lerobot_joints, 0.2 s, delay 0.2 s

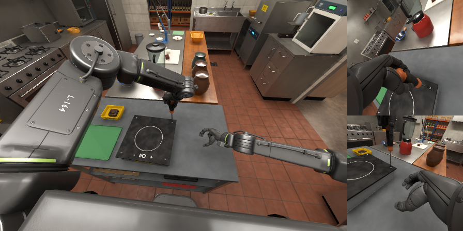R joints 63 63 -101 123 24 -27 91, 417 -119 172, -10 51 -85, 98 21 1, 44, tips 13 11 105, 20 68 105, 6 68 105, -8 34 55, -18 33 50. L joints 105 6 -127 83 79 -79 129, 572 61 256, -1 0 -100, -64 -77 1, 26, tips 13 -19 104, 20 -57 105, 5 -58 106, -9 -36 47, -18 -35 43. Torso joints 918. Base. Head 6 51. Camera 130 6 722, 62 6 -78, 10 -99 0
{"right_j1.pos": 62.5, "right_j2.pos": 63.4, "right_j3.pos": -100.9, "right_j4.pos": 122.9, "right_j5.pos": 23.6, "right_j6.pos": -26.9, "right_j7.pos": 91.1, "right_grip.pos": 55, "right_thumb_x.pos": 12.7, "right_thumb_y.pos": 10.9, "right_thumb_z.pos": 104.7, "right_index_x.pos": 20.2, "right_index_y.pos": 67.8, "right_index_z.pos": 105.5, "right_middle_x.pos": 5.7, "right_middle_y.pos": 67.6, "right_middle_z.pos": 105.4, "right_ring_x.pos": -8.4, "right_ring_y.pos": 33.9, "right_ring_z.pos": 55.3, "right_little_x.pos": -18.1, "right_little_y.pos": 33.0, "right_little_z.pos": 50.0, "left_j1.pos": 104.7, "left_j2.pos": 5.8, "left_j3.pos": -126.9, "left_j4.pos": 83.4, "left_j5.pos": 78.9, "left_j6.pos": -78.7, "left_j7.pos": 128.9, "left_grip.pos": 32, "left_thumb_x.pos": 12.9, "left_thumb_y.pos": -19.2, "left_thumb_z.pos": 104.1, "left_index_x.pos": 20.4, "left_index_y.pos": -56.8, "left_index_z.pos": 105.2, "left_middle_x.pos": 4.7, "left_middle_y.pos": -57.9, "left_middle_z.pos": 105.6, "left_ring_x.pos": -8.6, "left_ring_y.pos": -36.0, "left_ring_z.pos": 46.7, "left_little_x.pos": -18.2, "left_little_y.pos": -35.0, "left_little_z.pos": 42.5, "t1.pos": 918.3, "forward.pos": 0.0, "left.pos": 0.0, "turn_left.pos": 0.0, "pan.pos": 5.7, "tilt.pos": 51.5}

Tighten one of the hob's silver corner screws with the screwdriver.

{"right_j1.pos": 62.3, "right_j2.pos": 63.2, "right_j3.pos": -100.8, "right_j4.pos": 122.8, "right_j5.pos": 23.4, "right_j6.pos": -27.0, "right_j7.pos": 91.3, "right_grip.pos": 55, "right_thumb_x.pos": 12.9, "right_thumb_y.pos": 11.0, "right_thumb_z.pos": 104.8, "right_index_x.pos": 20.2, "right_index_y.pos": 67.8, "right_index_z.pos": 105.5, "right_middle_x.pos": 5.7, "right_middle_y.pos": 67.6, "right_middle_z.pos": 105.4, "right_ring_x.pos": -8.5, "right_ring_y.pos": 33.9, "right_ring_z.pos": 54.5, "right_little_x.pos": -17.9, "right_little_y.pos": 33.0, "right_little_z.pos": 50.1, "left_j1.pos": 107.6, "left_j2.pos": -4.8, "left_j3.pos": -137.0, "left_j4.pos": 70.9, "left_j5.pos": 100.7, "left_j6.pos": -80.6, "left_j7.pos": 138.7, "left_grip.pos": 13, "left_thumb_x.pos": 14.7, "left_thumb_y.pos": -38.5, "left_thumb_z.pos": 98.9, "left_index_x.pos": 19.3, "left_index_y.pos": -47.8, "left_index_z.pos": 103.1, "left_middle_x.pos": 4.6, "left_middle_y.pos": -47.8, "left_middle_z.pos": 102.3, "left_ring_x.pos": -8.7, "left_ring_y.pos": -36.1, "left_ring_z.pos": 46.5, "left_little_x.pos": -17.9, "left_little_y.pos": -34.9, "left_little_z.pos": 42.5, "t1.pos": 919.4, "forward.pos": 0.0, "left.pos": 0.2, "turn_left.pos": 0.0, "pan.pos": 5.7, "tilt.pos": 51.5}
